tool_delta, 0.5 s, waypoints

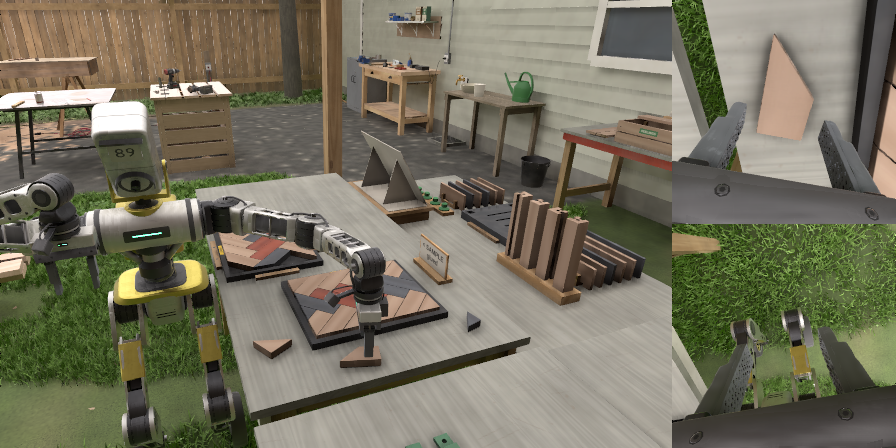R -548 511 835, 0 100 1, -94 0 -34, 59. L 67 691 872, 0 100 0, -5 0 100, 65. Base. Camera 749, 0 41 91, 100 1 0

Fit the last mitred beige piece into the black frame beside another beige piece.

R500500500 L498501527500500498500 B501500500
